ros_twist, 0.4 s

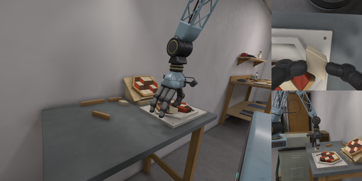R 458 -189 78, 1 0 -100, 15 99 0, 30, tips 0 -28 158, 30 96 176, 0 25 160, -30 94 176. Base. Camera 183 343 295, 68 -69 -24, -70 -71 7

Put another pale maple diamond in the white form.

twist: {linear: {x: -0.013, y: -0.209, z: -0.007}, angular: {x: 0.01, y: 0.02, z: 0.95}}
gripper: {position: 0.015}
thumb: {thumb_x: 0.000, thumb_y: 0.000, thumb_z: 0.000}
index: {index_x: 0.000, index_y: 0.000, index_z: 0.000}
middle: {middle_x: 0.000, middle_y: 0.000, middle_z: 0.000}
ring: {ring_x: 0.000, ring_y: 0.000, ring_z: 0.000}
cmd_vel: {linear: {x: 0.000, y: 0.000}, angular: {z: 0.000}}
